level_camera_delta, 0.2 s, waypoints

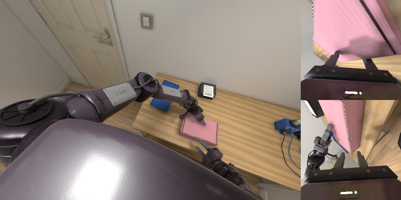R 283 699 121, -30 53 79, -23 77 -60, 38. L 345 740 294, 58 78 -22, -24 43 87, 74. Head 27 58. Camera 814, 0 85 53, 100 0 0

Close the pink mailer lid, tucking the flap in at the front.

R519459513507501498500 L499506501501500501499
